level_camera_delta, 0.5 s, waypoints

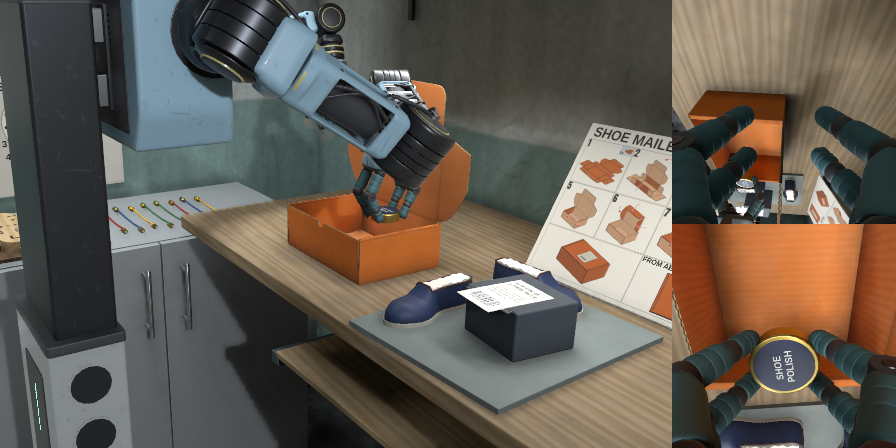R 96 392 1304, 0 100 0, 86 0 52, 35, tips 19 -25 130, 19 26 131, -19 26 131, -19 -26 130. L 8 288 1633, 12 95 -30, 84 6 54, 44, tips 19 30 131, 19 -30 131, -19 -30 131, -19 30 131. Base. Camera 1376, 0 31 95, 100 -1 0

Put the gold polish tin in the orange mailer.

R501570500500500500486t499513497i501480494m501478493r501520493 L500500500500500500500i500500500m500500500r500501500 B500500500
